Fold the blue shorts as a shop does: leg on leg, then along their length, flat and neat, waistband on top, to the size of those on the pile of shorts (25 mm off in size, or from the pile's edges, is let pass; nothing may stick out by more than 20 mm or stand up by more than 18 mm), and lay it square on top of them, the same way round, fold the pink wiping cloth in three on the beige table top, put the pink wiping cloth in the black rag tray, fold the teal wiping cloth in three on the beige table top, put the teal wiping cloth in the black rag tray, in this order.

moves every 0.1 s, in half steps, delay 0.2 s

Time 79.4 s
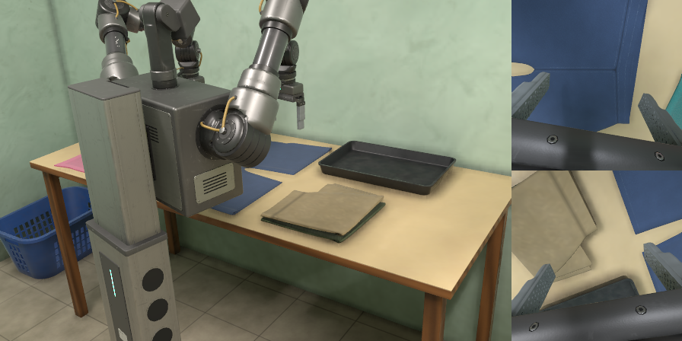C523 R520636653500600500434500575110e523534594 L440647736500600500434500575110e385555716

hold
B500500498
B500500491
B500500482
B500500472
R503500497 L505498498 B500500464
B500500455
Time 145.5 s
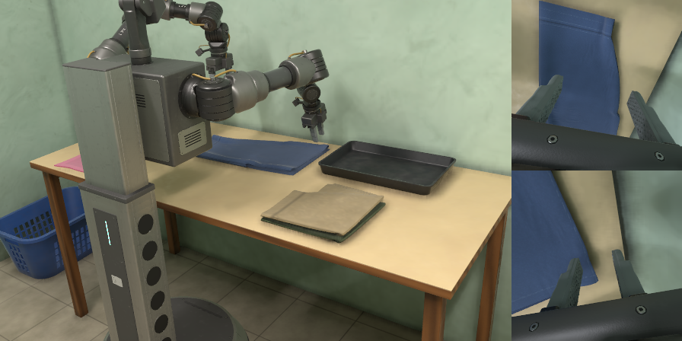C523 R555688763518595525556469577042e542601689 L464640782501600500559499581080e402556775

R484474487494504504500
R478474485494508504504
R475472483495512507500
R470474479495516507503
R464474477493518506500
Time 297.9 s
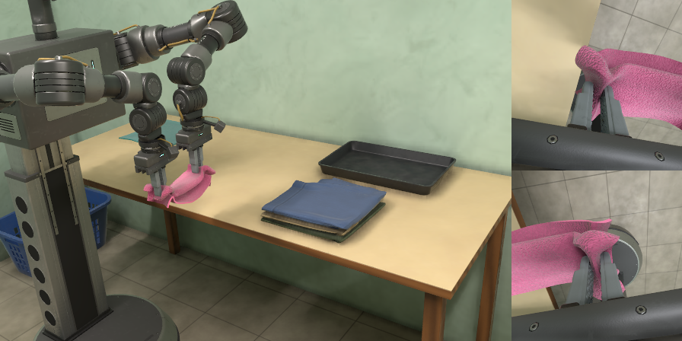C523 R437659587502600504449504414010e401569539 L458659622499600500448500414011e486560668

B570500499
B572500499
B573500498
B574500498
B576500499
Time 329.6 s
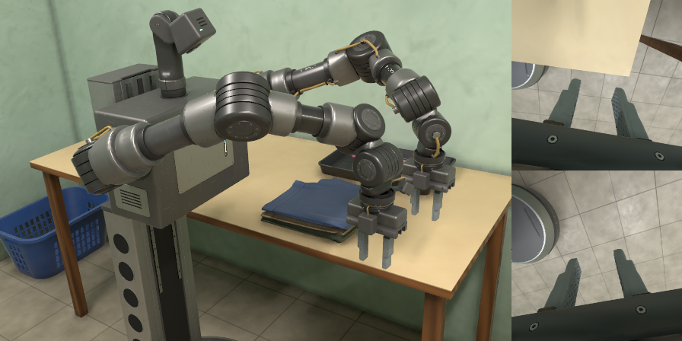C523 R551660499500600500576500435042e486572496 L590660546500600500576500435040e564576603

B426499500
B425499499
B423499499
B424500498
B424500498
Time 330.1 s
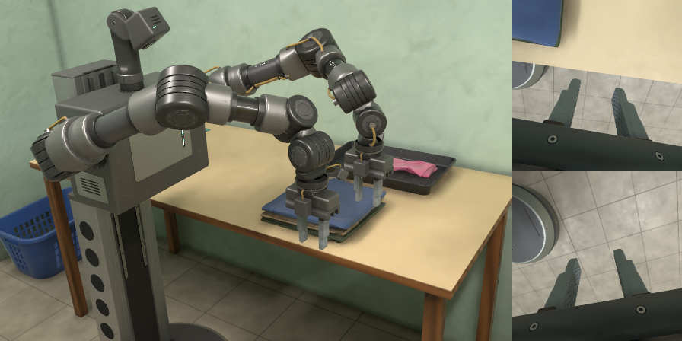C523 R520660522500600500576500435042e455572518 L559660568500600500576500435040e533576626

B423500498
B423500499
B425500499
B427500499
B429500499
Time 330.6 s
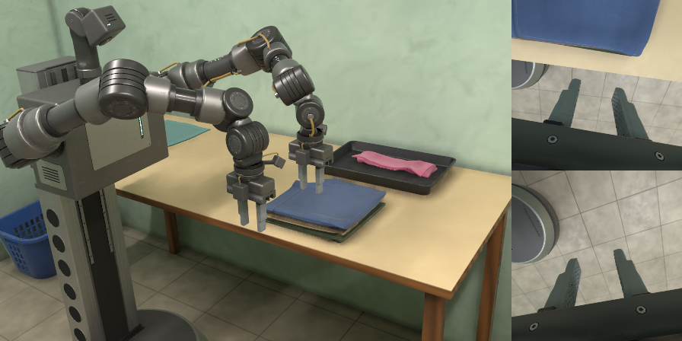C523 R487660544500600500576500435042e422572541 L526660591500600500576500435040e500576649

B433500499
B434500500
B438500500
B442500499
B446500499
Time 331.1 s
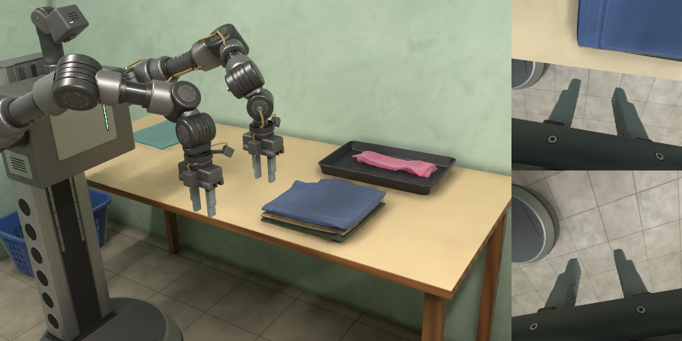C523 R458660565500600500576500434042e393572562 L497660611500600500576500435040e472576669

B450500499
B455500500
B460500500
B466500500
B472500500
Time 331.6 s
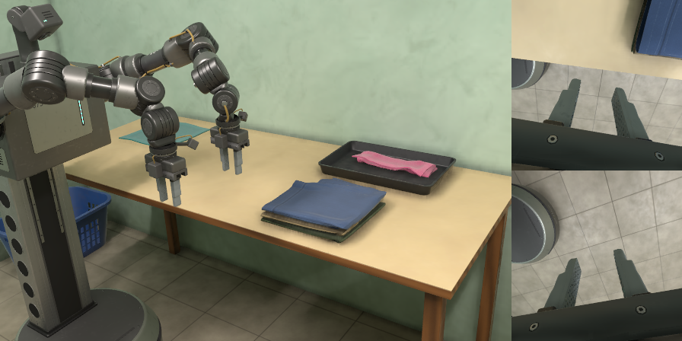C523 R436660580500600500575500434042e372572576 L475660627500600500576500434040e451576683

B477500500
B483500500
B489500500
B495500500
B499500502
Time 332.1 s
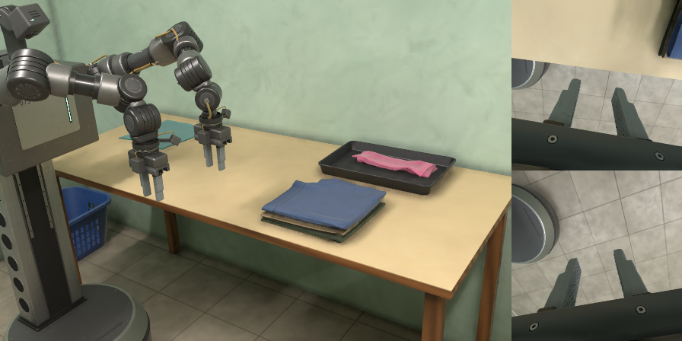C523 R425660588500600500575500434042e363572583 L465660634500600500576500434040e442576690

B501500507
B502500515
B502500523
L500498504 B502500530
R501500503 B502500536
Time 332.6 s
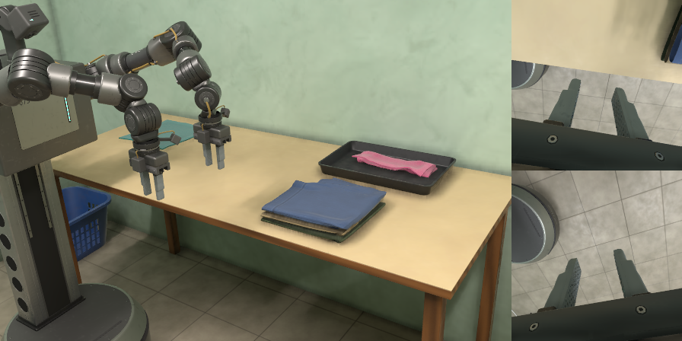C523 R428660591500600500577500437042e367572585 L466660638500600500577500437040e442576695

R501500503 L501500503 B503500542
B504500548
B505500555
R501500503 B505500560
B505500565
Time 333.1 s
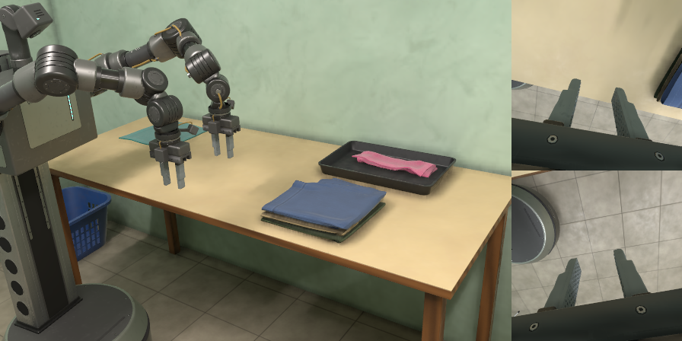C523 R442660609500600500586500449042e384572595 L472660662500600500586500449040e440576715

L499500502 B505500569
L499498502 B506500575
B506500577
B506500581
B506500583
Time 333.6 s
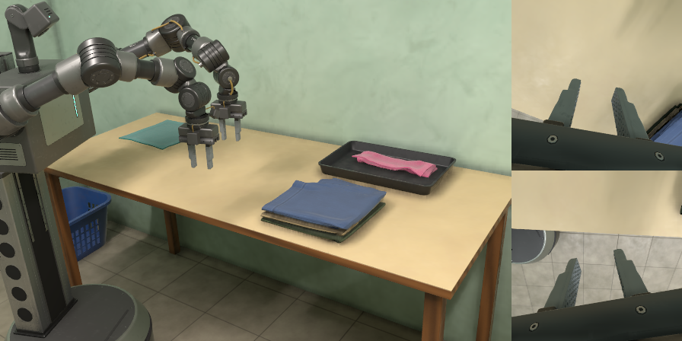C523 R458660644500600500596500471042e406572616 L474660702500600500596500472040e429576747

R499498502 L497500501 B507500585
B507500586
B507500589
B507500589
L497498501 B507500589
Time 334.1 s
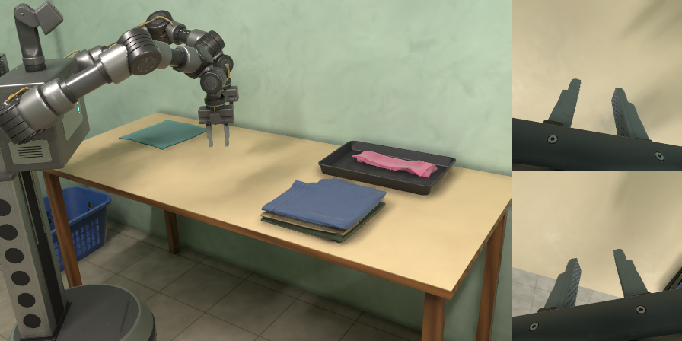C523 R466660689500600500600500502042e424572647 L464660750500600500600500502040e407576779

B507500589
B507500588
B507500584
B507500583
B506500579
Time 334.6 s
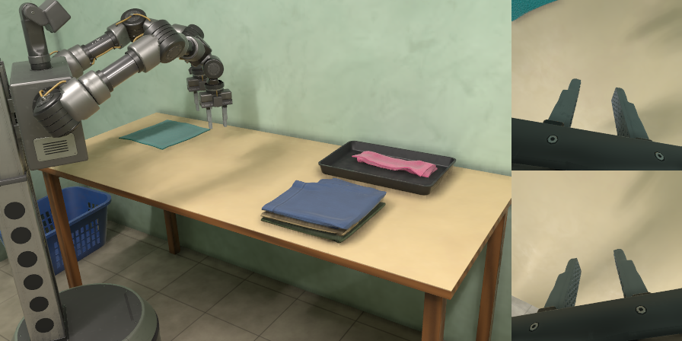C523 R459660737500600500594500533042e432572684 L437660794500600500594500533040e374576804

B506500576
B506500572
L501498498 B506500566
R501500498 B505500562
B504500556
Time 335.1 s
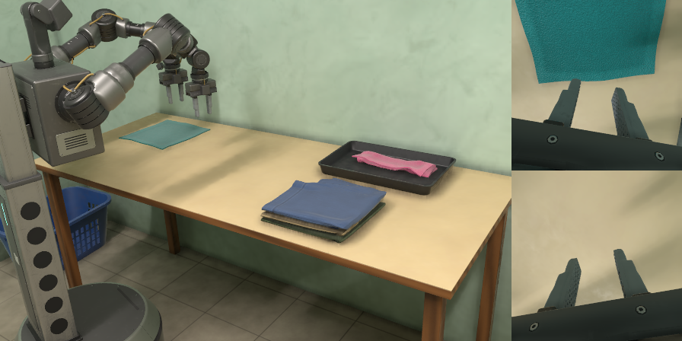C523 R439660777500600500580500559042e430572716 L402660825500600500580500560040e342576815

L501500498 B504500551
B504500544
R501500498 B504500537
L503500499 B503500531
R503500497 B502500524
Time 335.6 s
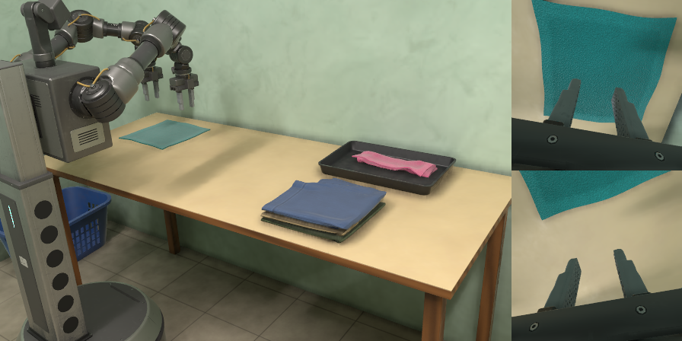C523 R422660797500600500569500572042e424572736 L378660838500600500569500572040e320576818

B501500518
R502498496 L503498497 B501500510
hold
L503500499
hold
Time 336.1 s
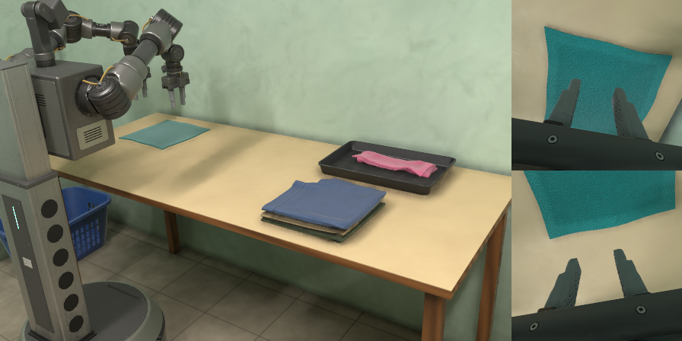C523 R415660803500600500564500577042e422572741 L369660842500600500564500577040e313576818

hold
hold
B502500500
B511500500
B524500500
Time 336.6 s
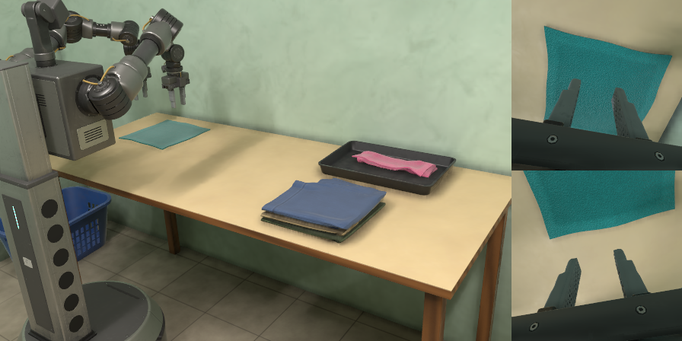C523 R416660803500600500564500576042e422572741 L369660842500600500564500577040e314576819

B531500501
B526500503
hold
hold
hold
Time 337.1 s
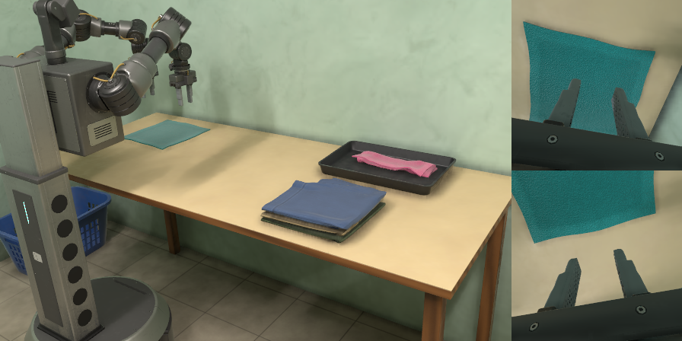C523 R423661814499600499565501576042e429572751 L377662852499600499564501577040e320576828

hold
hold
hold
hold
hold
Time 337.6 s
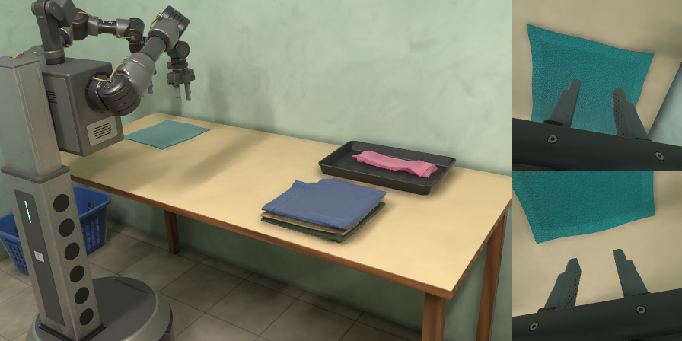C523 R421659811500600501564499577042e428571750 L374659850500600501564499577040e320576827

hold
hold
R500502500 L500502500
R503514508 L504514506
R502524512 L505524509
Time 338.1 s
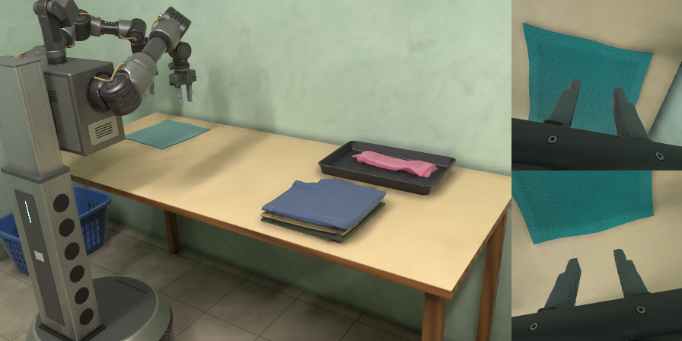C523 R422660812500600500564500577042e428572750 L375660850500600500564500577040e320576827

R500534515500498500500 L505534509500498500500
R499542517e495546522 L507542509
R501550518500498500500e497554523 L506552511
R501556518500498500500e495556522 L507556514
R501556518e492552519 L506556511
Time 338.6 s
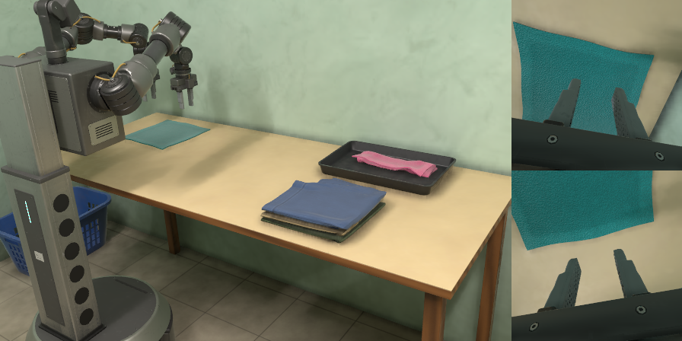C523 R422669816500600500564500577042e427580755 L377669853500600500563500577040e323583829

R500554515e491552518 L507552509501498498500
R501554513e491554516 L506554507
R502554512e492554514 L506556507
R501556509e493550512 L504554506
R501552507e494548510 L502552505
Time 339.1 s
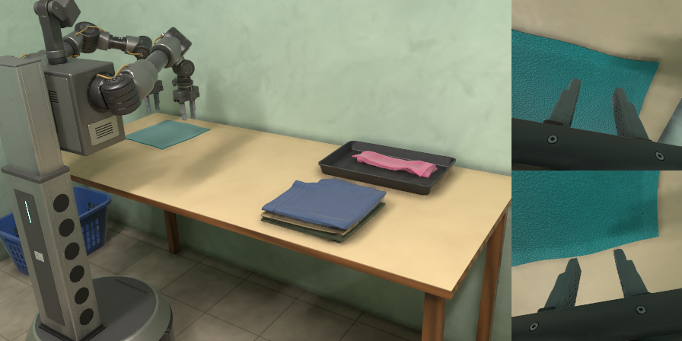C523 R422682820500600500563500578042e425594759 L378682855500600500563500578040e326592830

R500546504e493538508 L503544503
R498540504e491534507 L504538502500500500500
R499532502e492532503 L502530501
R501524503e498526506 L502524501
R502514501e497516501 L500514500
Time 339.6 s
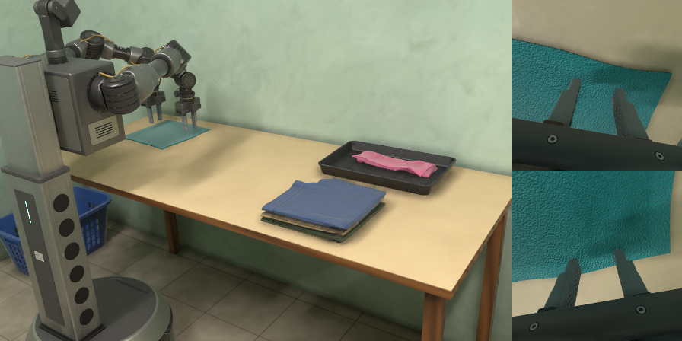C523 R422694821500600500563500578042e423604761 L379694857500600500563500578040e328600830

hold
hold
hold
L500500500
R500504500 L500504500
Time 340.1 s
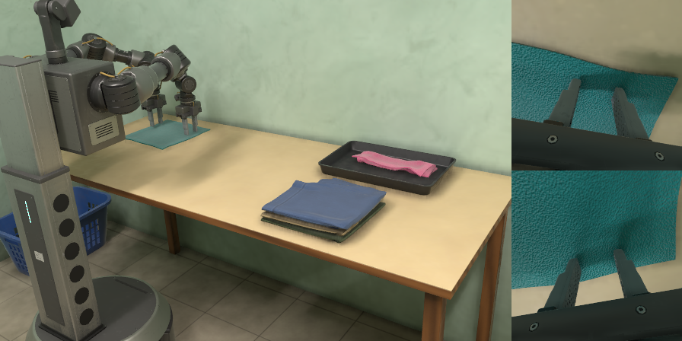C523 R423696821500600500563500578042e422606762 L379696857500600500563500578040e329601830

R500506500 L500506500
R498506499 L500506500
R500506500 L500506500
R501506498 L500506500
R501506498 L500506500
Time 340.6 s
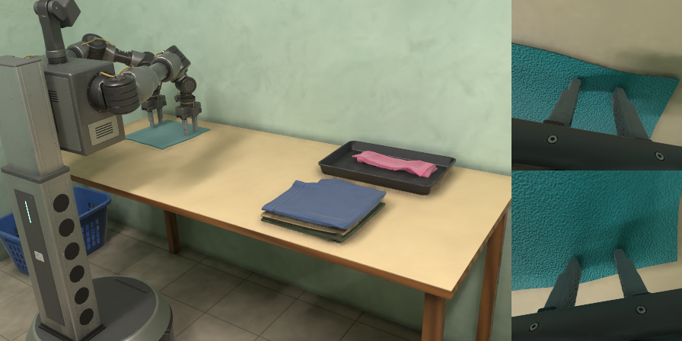C523 R423698821500600500563500578042e422607762 L379697857500600500563500578040e329602830

R500506500500500500497 L500506500
R500506500500500500496 L498508499
R500506500500500500509 L498508499
L500508500
hold
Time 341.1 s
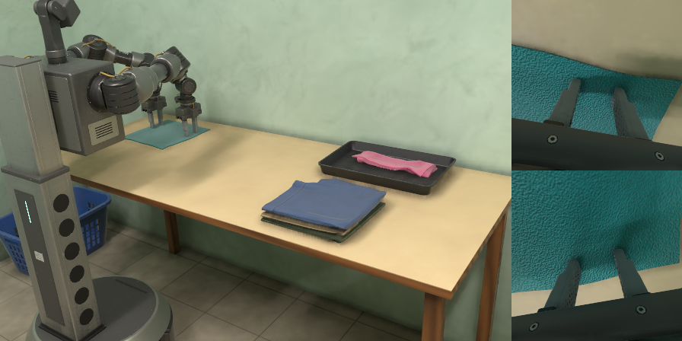C523 R423698821500600500563500578038e422608762 L379699857500600500563500578040e329603830

hold
hold
R500506500
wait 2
R500508500500498500490 L498508499500500500490
hold
R500506500 L500506500
R500506500497500501500
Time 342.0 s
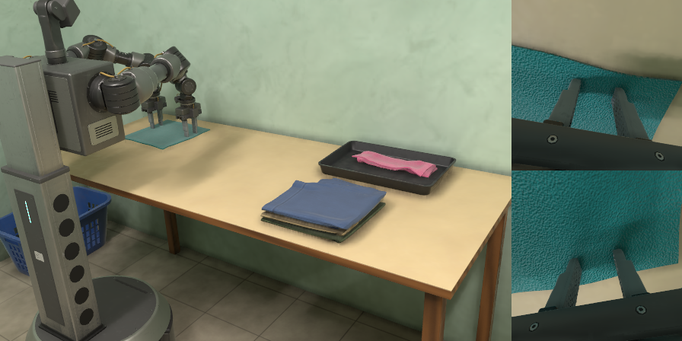C523 R423698821500600501563499578041e422608762 L379699857500600501563499578031e329603830

hold
L500508500
R500508500500500500490 L500506500499500502490
L500506500499500502490
L500508500498500499490
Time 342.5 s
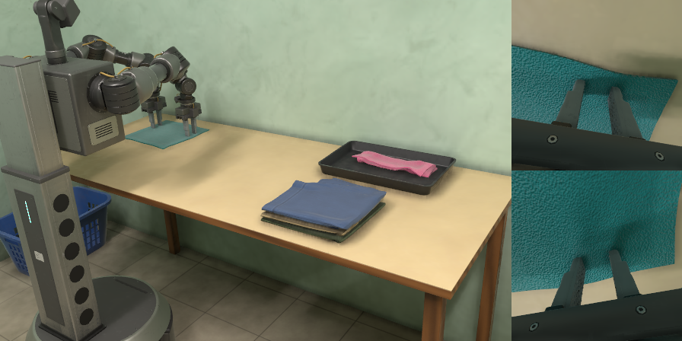C523 R423698821500600500563500578025e422608762 L379699857500600501563499578030e329603830

hold
R501506498
hold
R501508498497500501490 L500506500499500502490
hold
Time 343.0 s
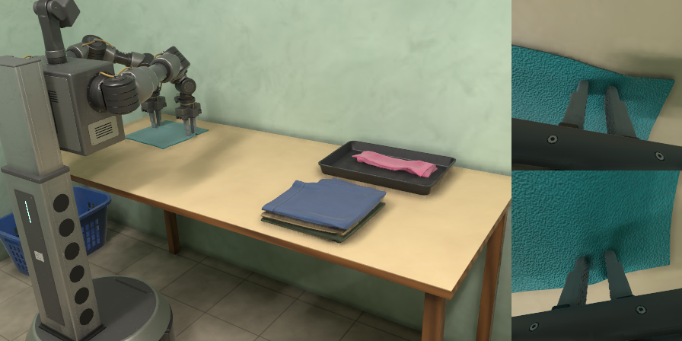C523 R423698822500600501563499578022e422608762 L379699857501600500563500578021e329603830

hold
R501506498
R501506498500500500493 L498508499500500500494
R501506498500500500493 L498508499500500500494
hold
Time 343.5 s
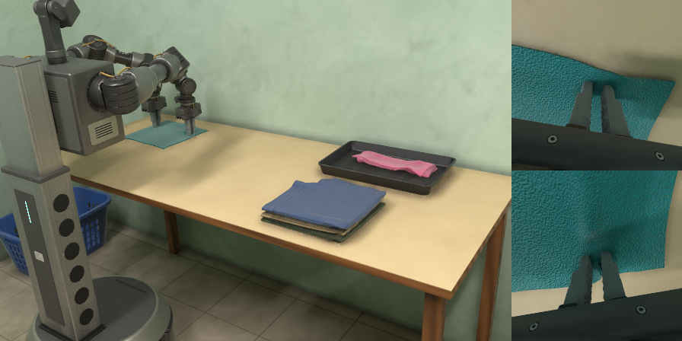C523 R423698821500600500563500578005e422608762 L379699857500600500563500578004e329603830

L498506499499500502495
hold
L500508500
hold
hold
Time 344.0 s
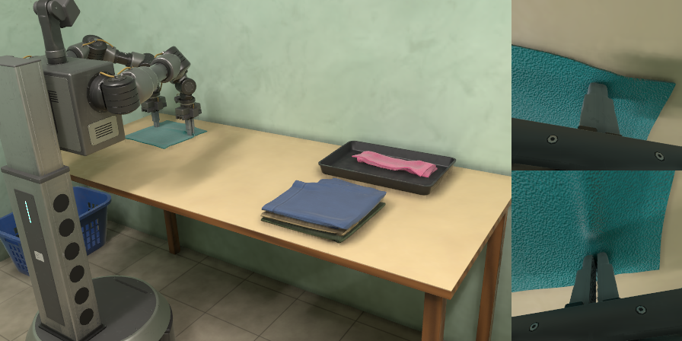C523 R423698821500600500563500578005e422608762 L379699857500600501563500578000e329603830

R500508500
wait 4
R501506498
hold
L500506500
hold
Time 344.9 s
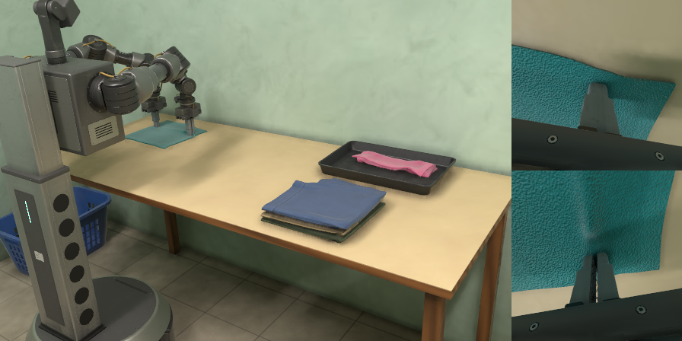C523 R423698821500600501563500578004e422608762 L379699857500600500563500578000e329603830

R500508500
hold
hold
L500508500
R501506498
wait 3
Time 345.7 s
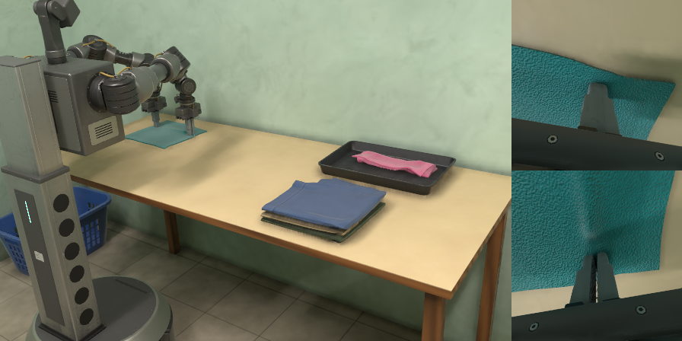C523 R423698821500600501563499578004e422608762 L379699857500600500563500578000e329603830

R500508500
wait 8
R501506498
hold
hold
R500508500
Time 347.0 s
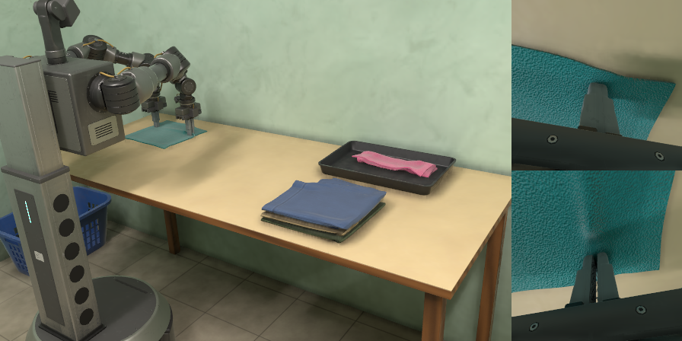C523 R423698821500600501563500578004e422608762 L379699857500600500563500578000e329603830

hold
hold
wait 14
R503496497497500501504 L497496501498500499510
R503486497497502501510 L495484502498500499516
R503486497 L495484502
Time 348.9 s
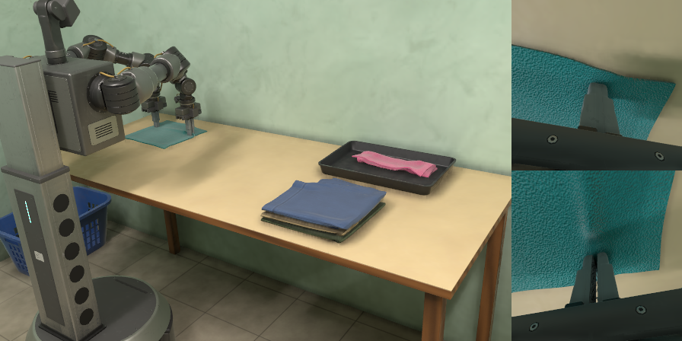C523 R423698821500600500563500578004e422607762 L379699857500600500563500578000e329603830

R502490496500500500520 L497488501500500500527
R502494496 L498494499
R503498499
hold
R500500500500500500519 L499500502500500500518
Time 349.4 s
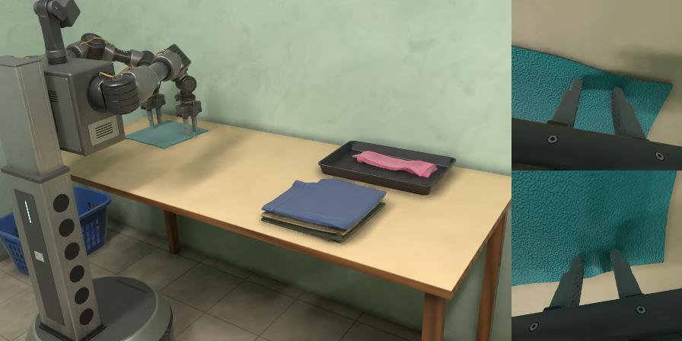C523 R423696821500600499563501578034e423606761 L378696857500600500563500578036e328601830

hold
hold
R501500498
R501500498500500500504 L500500500500500500503
R500500500
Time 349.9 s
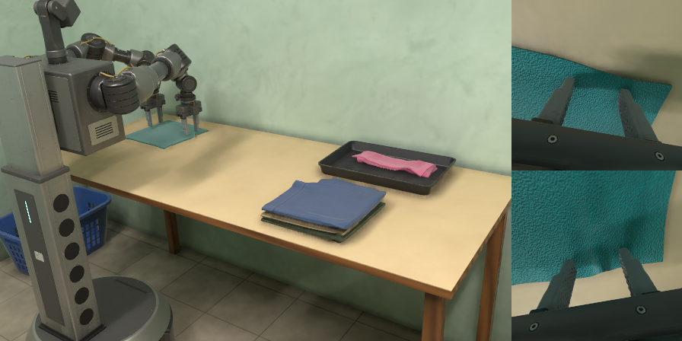C523 R423696821500600499563501578053e423605761 L378696857500600500563500578054e328601830

hold
R500504500 L500502500
R500506500 L500506500
R500508500 L500510500
R500508500 L500510500
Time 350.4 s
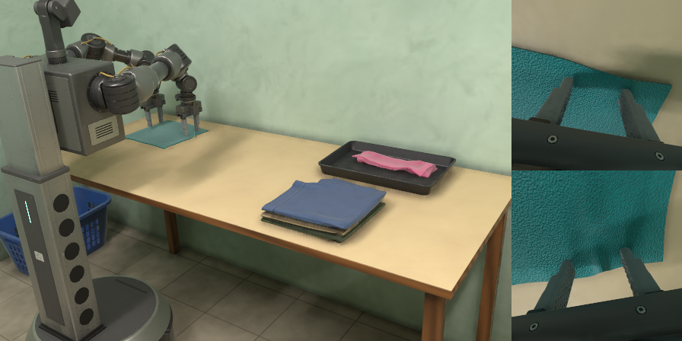C523 R424696821500600499563501578057e423606761 L378696857500600500563500578057e328602830

hold
L499504497
hold
hold
R500502500
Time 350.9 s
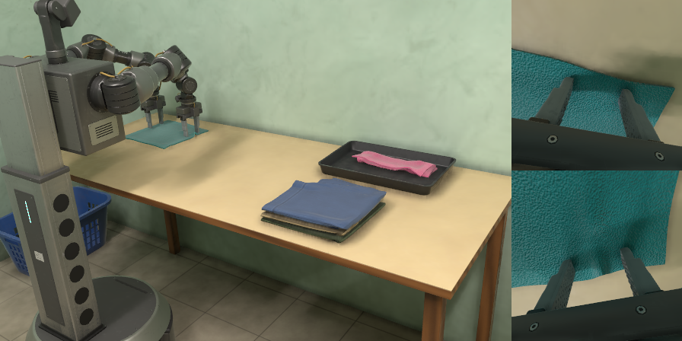C523 R424697821500600499563501578057e423607761 L378698857500600500563500578057e328603830

L500502500
R501506498 L500504500
R501508498 L500508500
R500510500 L500510500
R500510500 L500510500
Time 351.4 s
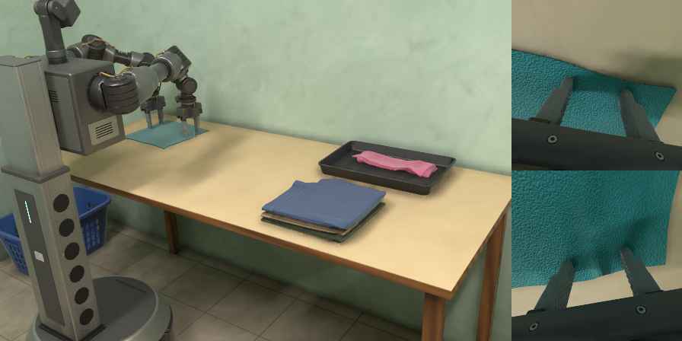C523 R424698821500600499563501578058e423607761 L378698857500600500563500578057e328603830

L500510500
hold
hold
R500510500 L500510500
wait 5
R500510500500500500490 L500512500500500500490
hold
L500510500
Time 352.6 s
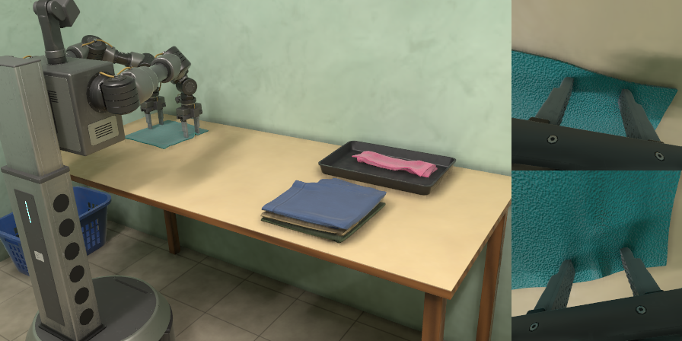C523 R424698821500600500563500578057e423608761 L378699857500600500563500578057e328603830

R500508500
R500510500
hold
R500510500497500501490 L501510503500500500490
L501510503500500500490
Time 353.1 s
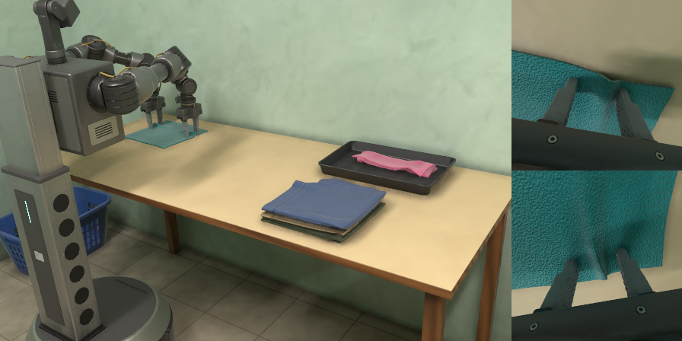C523 R423698820500600500563500578048e423607761 L378699857500600500563500578047e328603830

hold
R500510500500500500500
hold
hold
R500510500499500502490 L499512502500500500490
